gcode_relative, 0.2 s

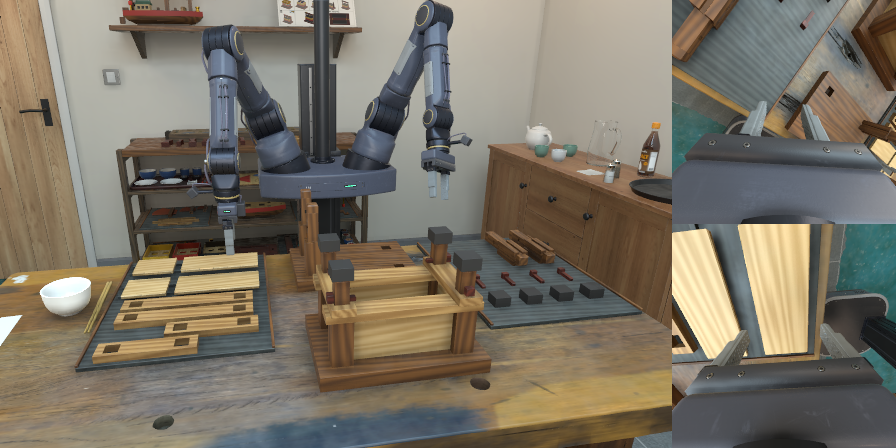R 429 -323 77, 0 0 -100, -100 0 0, 103. L 416 269 178, 42 -9 -90, 51 -80 32, 50. Base. Camera 1673 -254 562, -93 16 -34, 18 98 0

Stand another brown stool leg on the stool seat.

T2 G91 G1 X1.0 Y39.0 Z-10.2 A5.4 B-4.2 C-5.8 S49.8
